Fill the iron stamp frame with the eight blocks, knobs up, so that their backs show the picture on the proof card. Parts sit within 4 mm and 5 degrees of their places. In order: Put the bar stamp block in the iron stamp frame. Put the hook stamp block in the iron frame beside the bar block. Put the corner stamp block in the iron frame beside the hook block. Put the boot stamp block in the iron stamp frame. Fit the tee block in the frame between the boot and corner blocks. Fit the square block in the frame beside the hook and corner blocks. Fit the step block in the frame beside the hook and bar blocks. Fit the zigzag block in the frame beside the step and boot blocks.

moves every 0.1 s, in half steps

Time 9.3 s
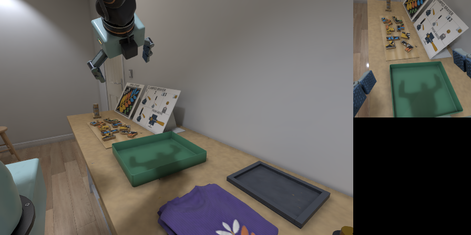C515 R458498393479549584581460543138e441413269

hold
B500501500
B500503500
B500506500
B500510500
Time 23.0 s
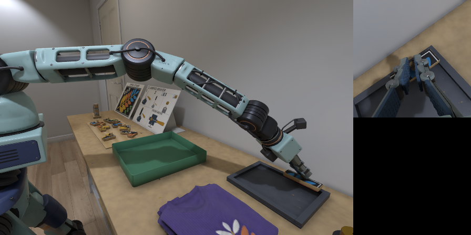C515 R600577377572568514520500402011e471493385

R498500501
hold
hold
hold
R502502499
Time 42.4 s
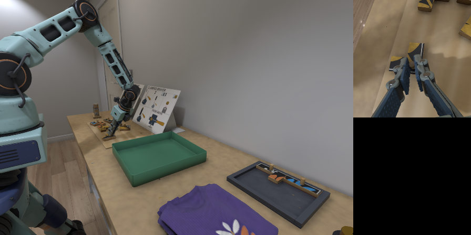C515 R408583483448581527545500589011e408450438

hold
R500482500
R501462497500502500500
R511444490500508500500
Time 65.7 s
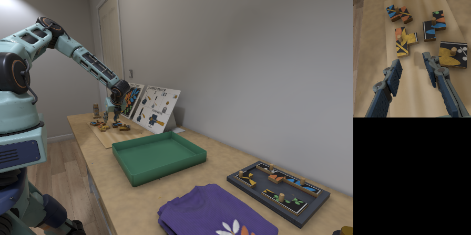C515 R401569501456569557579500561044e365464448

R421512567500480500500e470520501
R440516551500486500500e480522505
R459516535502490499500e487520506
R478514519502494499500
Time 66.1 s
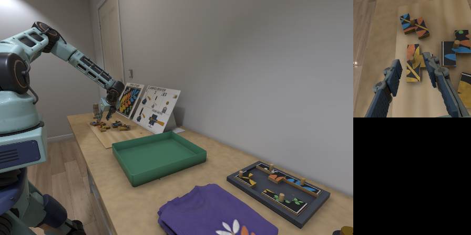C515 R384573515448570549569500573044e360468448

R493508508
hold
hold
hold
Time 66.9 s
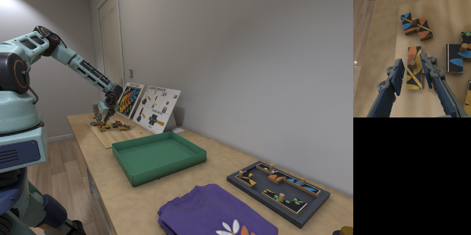C515 R380578518447570549568500573028e360471449

R486532511
R493524508500502500500e495518504
R497514504e495514503
R498506501
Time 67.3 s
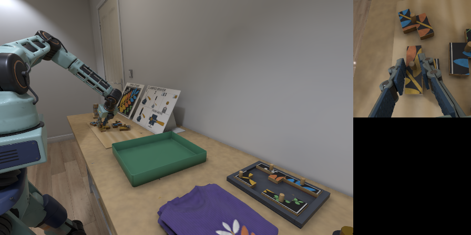C515 R379583519448570549569500573027e359475451

hold
hold
R500500500500500500473
hold
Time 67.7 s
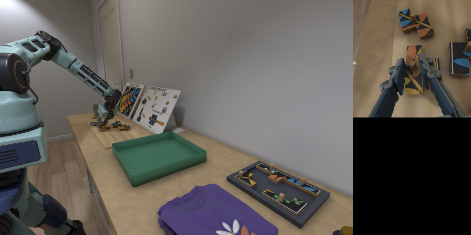C515 R378583519448570549569500573023e359475451

hold
hold
hold
hold
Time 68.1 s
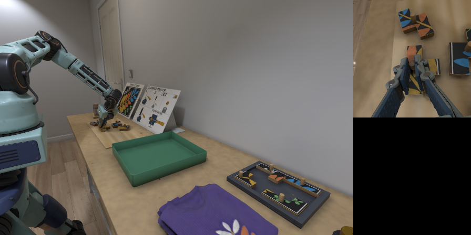C515 R378583519448570549569500573011e359475451

hold
hold
R500480500
R501460497
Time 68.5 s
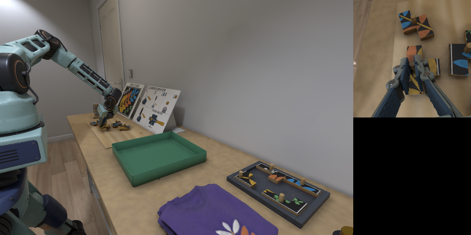C515 R378582519448569549569500573011e359474450

R513444489500506500500e494458483
R528442480498512501500e494454478
R553450463500524500500e500450478
R578460445500536500500e507450477
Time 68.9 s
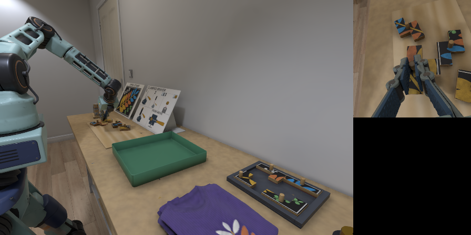C515 R387569513456570557578500562011e358464446

R594476432501544502500e511458481
R604488425498548501500e516470488
R611496422498552501500e519476493
R611498422498552501500e523484498
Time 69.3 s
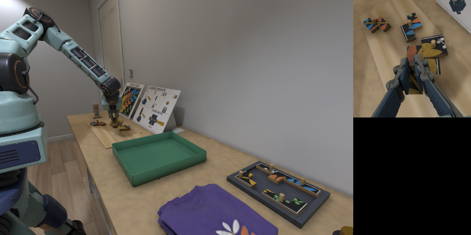C515 R410566497479569569596500529011e361456443

R611502422499552498500e525492501
R609502423499552498500e527494505
R611500422497552499500e529498506
R612500419498552501500e535502508
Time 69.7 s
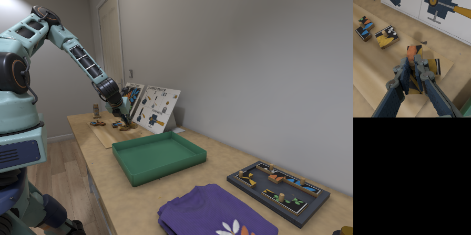C515 R435566479507570572600500490011e368455444

R609500423500552500500e535504508
R609502423499552498500e535504508
R610502420497554499500e537506507
R612500419499554498500e539506508
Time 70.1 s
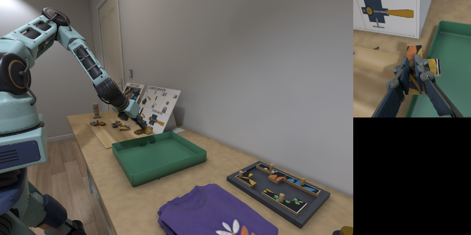C515 R459566462534570563588501452011e377456445

R610500420499552498500e541508507
R610500420497552499500e540508505
R608500421497552499500e542508504
R611500417499554498500e546508502
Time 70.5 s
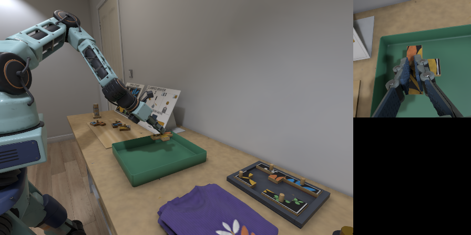C515 R483566444555570545563500423011e387458446

R608500421500554500500e547508500
R608500421500552500500
R612500419499554498500
R608500421497554499500
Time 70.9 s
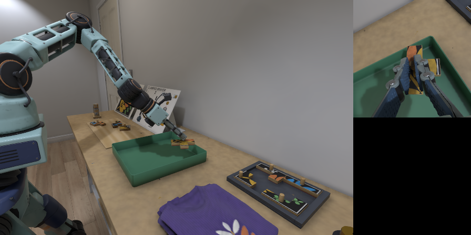C515 R507566426568570521528501404011e400459445

R606498422497552499500
R610498420499554498500
R610498420500552500500e579510475
R608498421500552500500
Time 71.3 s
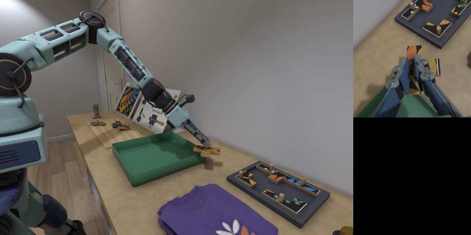C515 R530566408571570492489500401011e416460440

R610498420497552499500
R609500423497550499500
R612504424499552498500
R610510424502550499500e617532403
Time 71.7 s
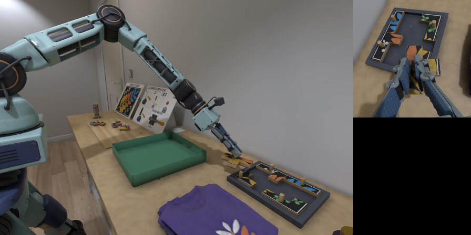C515 R554567390562570464451499413011e440460424

R595516434502544499500e605548409
R578522445501534497500e583560424
R553528463499522498500e557560448
R532532480499512498500e535550472
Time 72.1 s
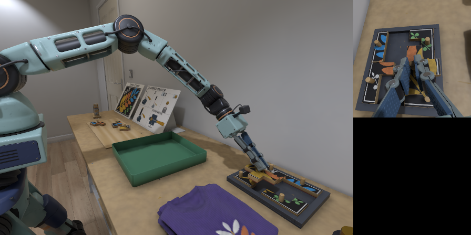C515 R567572379552570451432499426011e459472407

R515530495499506498500e515538495
R504528500
R501518502
R501506502502498499500
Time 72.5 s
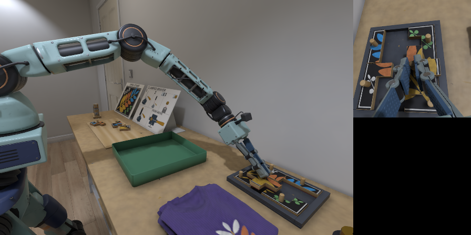C515 R569578378551570450430499428011e461478406

hold
hold
hold
R504500500
R508498498500502500500
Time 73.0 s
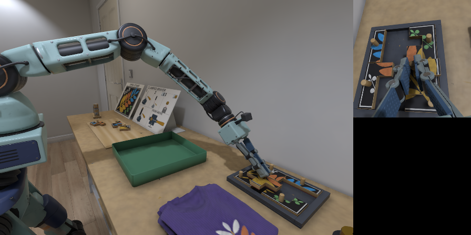C515 R570578379552570450431500428011e461478406

R510502497
R506506499
R502510499499500498500
R500510500
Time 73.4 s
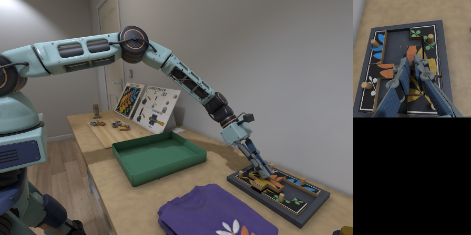C515 R571579378551570450430500429011e462480405

R500512500
R500510500
R497510499
R497510499
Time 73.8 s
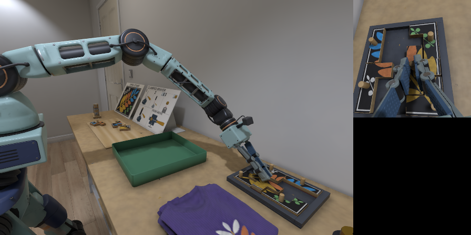C515 R571581378551569450430500429011e462482406

R499510498
R499506498
R499504498
hold
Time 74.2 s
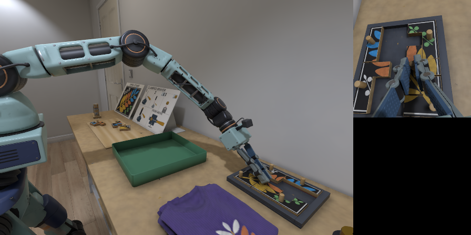C515 R570583378552569450430500429011e463483406

hold
R500500500500500500513
hold
hold
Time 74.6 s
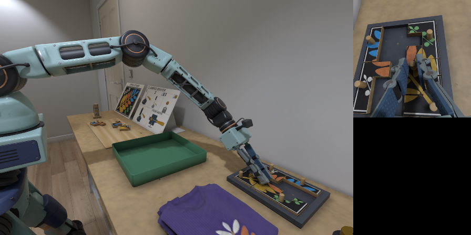C515 R570583378552569450430500429023e463483406

hold
hold
R500490500
R498474501
R491458509500498500500
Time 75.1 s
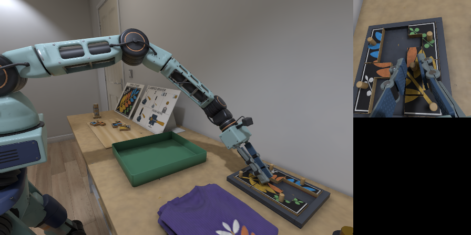C515 R570580378552569450430500429024e462481406

R480450519500496500520
R459452535501490502500
R438464555501484502500
R417476571501480502500
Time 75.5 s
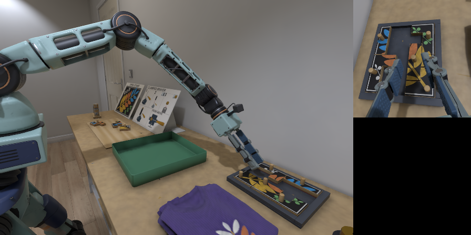C515 R562571385555570454436501423044e454467411

R406486581501480502500e420446568
R400494586499478503500
R401500586499478503500
R403502585499478503500
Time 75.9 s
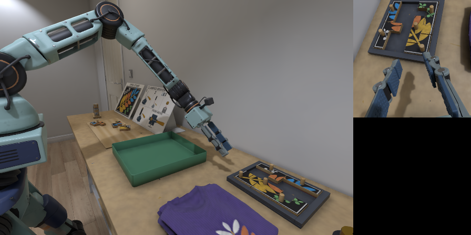C515 R544569402561570463448500414044e436457426

R401500586501476502500
R403500585501478502500
R400502586499478503500
R403502585499478503500
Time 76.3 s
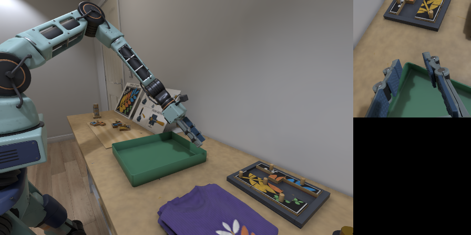C515 R522569421566571475464501407044e413454438

R405502584499476503500
R405500584499476503500
R403502585501478502500
R401502586501478502500
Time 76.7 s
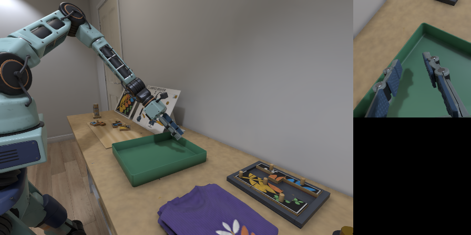C515 R498569442568572489484500401044e392453443

R401502586498476501500
R402500587498476501500
R401500588499476503500e429490488
R403500585501476502500e439490485
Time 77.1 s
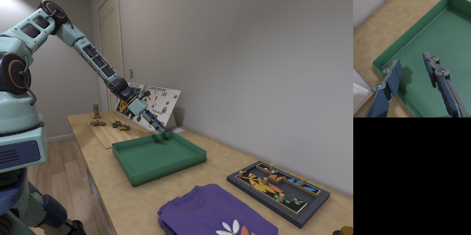C515 R476569461568573501502500400044e374451442

R403502585501476502500e449488482
R402502587499476503500e458488483
R404500587499476503500e465488483
R402500587501476502500
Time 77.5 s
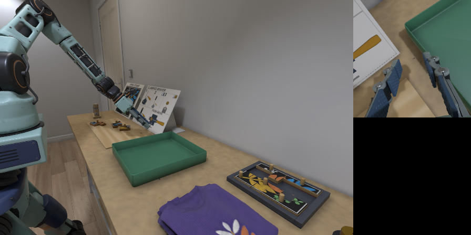C515 R455569480566574513520499402044e364448438

R401500586501476502500
R402500587499476503500
R401500588499476503500
R404502587499476503500
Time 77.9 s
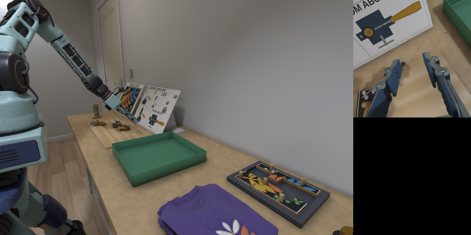C515 R433569499562575524537499407044e360447436

R402506587501474502500
R411512579501476502500
R425516565501482502500
R449516547501488502500
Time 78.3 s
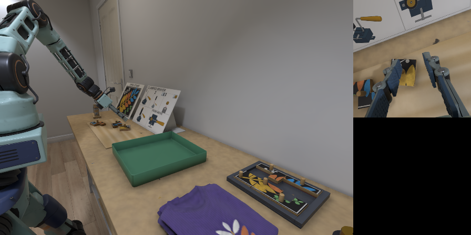C515 R415571515557575533550499414044e358451438

R467516529501490502500e488518508
R485512514e488512503
hold
hold
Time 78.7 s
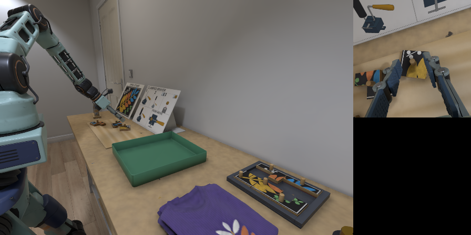C515 R409574520555576536555500416044e356454439

hold
R506516508500500500492
R513534514500500500483
R518540514
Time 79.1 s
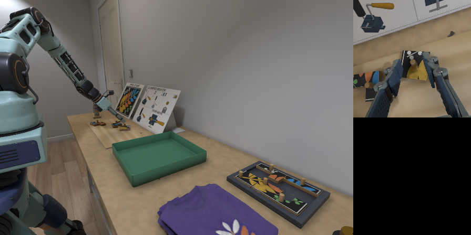C515 R410576521555576536555500416041e357457441

R516532510
R510520506
R504514503
hold
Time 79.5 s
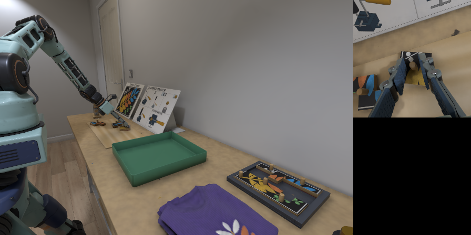C515 R413582523555576536555500416027e357461444

R500502500
hold
R500502500500500500473
hold
hold
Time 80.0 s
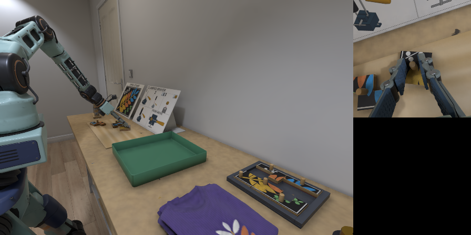C515 R413583523555576536555500416020e357462444

hold
hold
hold
hold
